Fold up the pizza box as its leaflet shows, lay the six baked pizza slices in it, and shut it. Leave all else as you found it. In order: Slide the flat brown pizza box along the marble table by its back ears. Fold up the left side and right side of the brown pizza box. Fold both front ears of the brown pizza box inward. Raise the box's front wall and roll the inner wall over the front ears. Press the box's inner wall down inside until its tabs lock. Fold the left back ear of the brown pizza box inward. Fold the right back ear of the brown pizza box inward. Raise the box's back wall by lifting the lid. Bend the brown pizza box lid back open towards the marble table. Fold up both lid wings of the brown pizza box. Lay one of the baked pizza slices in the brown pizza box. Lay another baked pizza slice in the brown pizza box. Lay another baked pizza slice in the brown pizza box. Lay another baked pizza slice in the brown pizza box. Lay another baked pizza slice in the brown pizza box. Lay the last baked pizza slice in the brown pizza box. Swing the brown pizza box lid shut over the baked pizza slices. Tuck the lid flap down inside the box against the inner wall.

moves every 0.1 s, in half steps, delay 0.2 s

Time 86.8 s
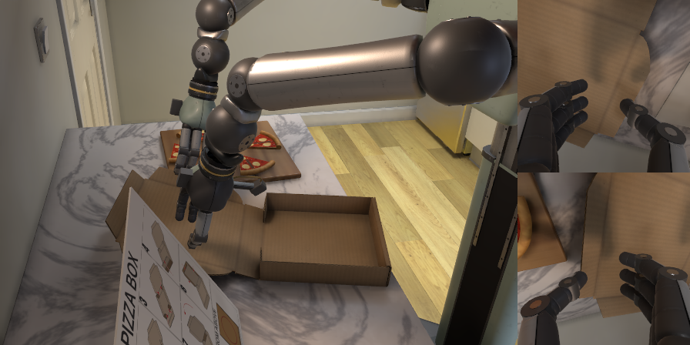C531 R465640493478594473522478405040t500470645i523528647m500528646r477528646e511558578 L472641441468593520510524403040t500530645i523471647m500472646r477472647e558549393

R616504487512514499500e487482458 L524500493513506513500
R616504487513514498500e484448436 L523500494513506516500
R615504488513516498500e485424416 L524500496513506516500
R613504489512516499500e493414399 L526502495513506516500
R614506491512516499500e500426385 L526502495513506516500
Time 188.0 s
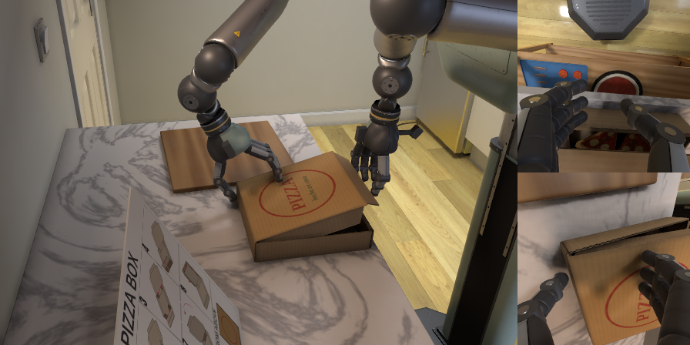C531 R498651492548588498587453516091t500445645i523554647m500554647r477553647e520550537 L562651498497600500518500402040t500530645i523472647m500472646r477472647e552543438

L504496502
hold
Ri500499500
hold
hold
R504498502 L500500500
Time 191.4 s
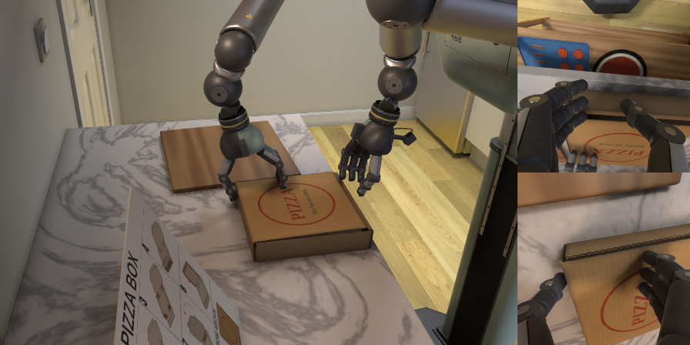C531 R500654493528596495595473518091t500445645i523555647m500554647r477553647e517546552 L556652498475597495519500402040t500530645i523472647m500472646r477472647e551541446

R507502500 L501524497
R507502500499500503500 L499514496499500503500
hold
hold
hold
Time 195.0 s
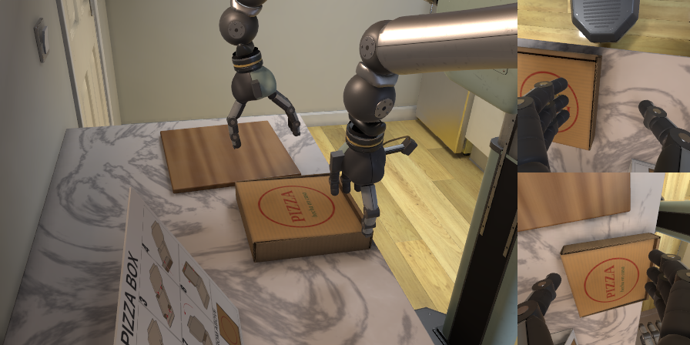C531 R504627504524597494596478518110t500435645i523563647m500563647r477562647e521529571 L544633447505598519520517403089t500555645i523447647m500447647r477447647e587535382

hold
hold
hold
hold
hold
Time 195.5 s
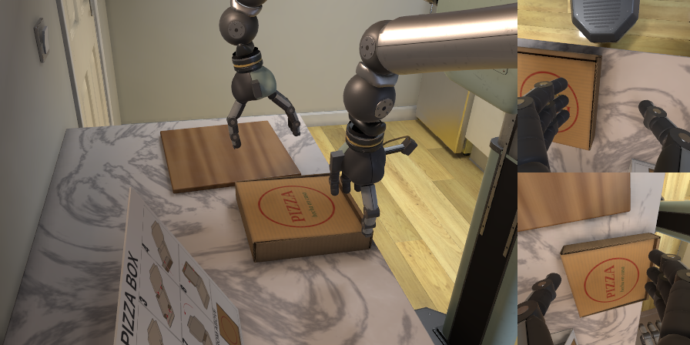C531 R504627504524597494596478518110t500435645i523563647m500563647r477562647e521529571 L544633447505598519520517403089t500555645i523447647m500447647r477447647e587535382

done
